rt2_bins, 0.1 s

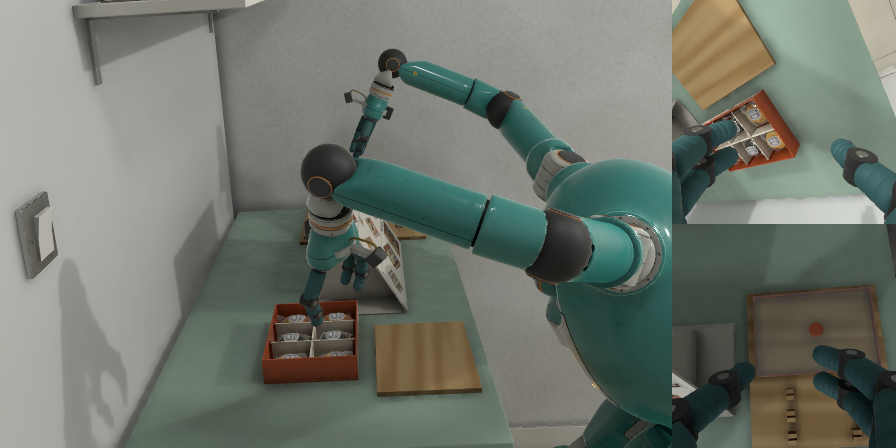R 553 -534 220, 42 3 -91, 5 -100 -2, 45, tips 0 -31 146, 12 30 147, -12 31 147. L 519 397 207, 6 -41 -91, 51 80 -32, 72, tips 0 45 145, 12 -44 147, -12 -44 147. Base. Camera 379 1506 671, 11 -95 -30, -99 -10 -6

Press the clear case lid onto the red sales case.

0 138 119 116 128 131 129 165 128 128 128 128 128 128 128 128 128 127 132 130 127 128 127 108 128 128 128 128 128 128 128 128 128 128 128 128
